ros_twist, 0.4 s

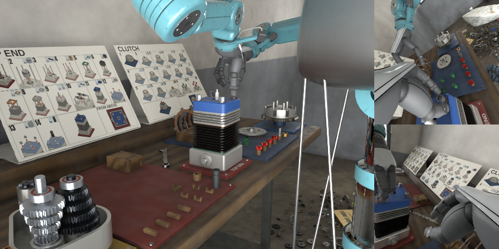R 515 -29 211, -32 39 -86, 52 84 19, 21, tips 15 29 125, 21 65 125, 4 65 125. L 391 65 204, 0 0 -100, -68 73 0, 12, tips 15 -28 124, 15 -66 125, 7 -43 74. Base. Camera -312 704 340, 80 -55 -23, -57 -82 -1

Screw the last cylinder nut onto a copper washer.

right_twist: {linear: {x: 0.000, y: 0.000, z: 0.000}, angular: {x: 0.00, y: 0.00, z: 0.00}}
right_gripper: {position: 0.021}
right_thumb: {thumb_x: 0.000, thumb_y: 0.000, thumb_z: 0.000}
right_index: {index_x: 0.000, index_y: 0.000, index_z: 0.000}
right_middle: {middle_x: 0.000, middle_y: 0.000, middle_z: 0.000}
left_twist: {linear: {x: 0.002, y: -0.002, z: 0.000}, angular: {x: -0.02, y: 0.00, z: 1.86}}
left_gripper: {position: 0.011}
left_thumb: {thumb_x: 0.000, thumb_y: 0.000, thumb_z: 0.000}
left_index: {index_x: 0.000, index_y: 0.000, index_z: 0.000}
left_middle: {middle_x: 0.000, middle_y: 0.000, middle_z: 0.000}
cmd_vel: {linear: {x: 0.000, y: 0.000}, angular: {z: 0.000}}
